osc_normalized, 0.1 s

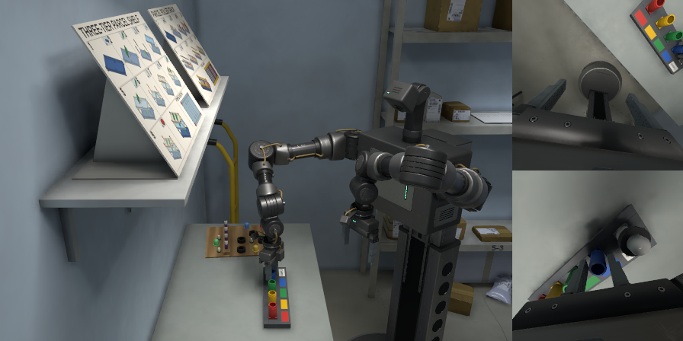R 501 -186 58, 0 0 -100, -86 -50 0, 36. L 369 117 286, 0 0 -100, 0 -100 0, 110. Base. Camera 1267 1041 1060, -46 -80 -37, -87 50 -1

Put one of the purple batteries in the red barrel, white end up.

[0.000, 0.000, 0.037, 0.000, 0.000, 0.000, 0.23, 0.000, 0.000, 0.000, 0.000, 0.000, 0.000, -1.00, 0.000, 0.000, 0.000]
